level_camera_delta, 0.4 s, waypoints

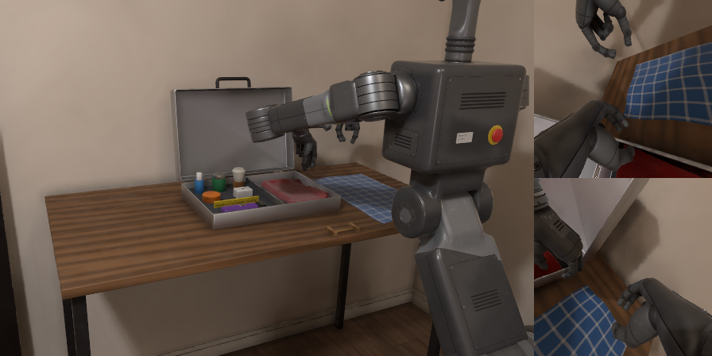R 316 391 1752, 1 100 -1, -70 2 71, 30, tips 15 24 124, 23 70 125, 6 69 125, -10 41 66, -21 39 59. L 164 473 1658, -1 100 -2, -41 -2 -91, 34, tips 15 -23 124, 24 -71 125, 6 -71 125, -10 -40 67, -21 -39 60. Base. Camera 560, 1 30 95, 100 -4 0

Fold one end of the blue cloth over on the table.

R543566560500500500499t500500500i500501500m500499500r500500500l500500500 L559511543500462500497t500499500i500501500m500501500r500501499l500500499 B500500500
